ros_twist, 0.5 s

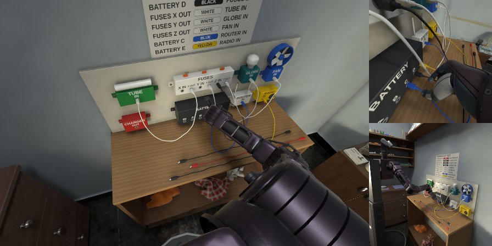R 441 -478 893, 55 -4 -83, -35 -92 -19, 12, tips 13 22 105, 12 57 105, 6 36 60, -9 35 54, -18 33 50. Base. Head -37 50. Camera 112 -50 1499, 51 -38 -77, -60 -80 0

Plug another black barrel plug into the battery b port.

twist: {linear: {x: -0.155, y: 0.062, z: 0.064}, angular: {x: -0.10, y: -0.02, z: 0.71}}
gripper: {position: 0.011}
thumb: {thumb_x: 0.000, thumb_y: 0.000, thumb_z: 0.000}
index: {index_x: -0.001, index_y: -0.002, index_z: 0.001}
middle: {middle_x: -0.001, middle_y: 0.000, middle_z: 0.002}
ring: {ring_x: 0.000, ring_y: -0.002, ring_z: 0.003}
little: {little_x: 0.000, little_y: 0.000, little_z: 0.000}
cmd_vel: {linear: {x: 0.000, y: 0.000}, angular: {z: 0.000}}
head: {pan: 0.00, tilt: 0.00}
